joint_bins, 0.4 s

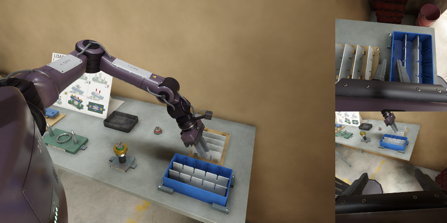R joints 37 126 -53 127 -13 55 -113, 363 -299 317, 26 78 -57, 95 -32 0, 110. L joints 93 55 -112 94 -38 3 -94, 595 205 117, 39 -38 -84, -69 -72 0, 22. Torso joints 810. Base. Camera 243 -303 735, 30 76 -58, 93 -37 0

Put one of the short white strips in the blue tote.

128 129 128 128 128 128 128 255 124 118 127 83 130 157 108 52 128 128 128 128
